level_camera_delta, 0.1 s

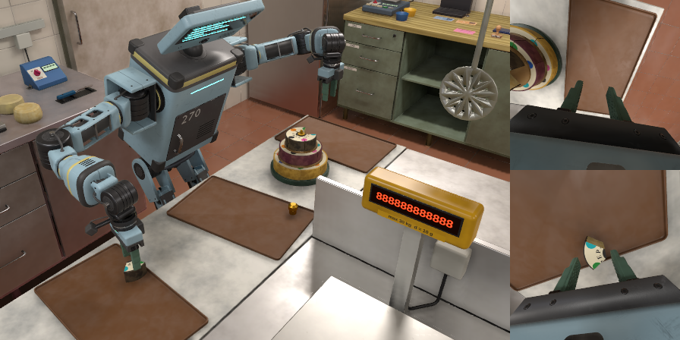R -348 935 1008, 0 100 0, -59 0 80, 56. L 280 791 1761, 0 100 0, 65 0 76, 44. Base. Camera 1003, 0 54 84, 100 1 0

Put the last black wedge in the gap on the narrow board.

R500506500 B500500500
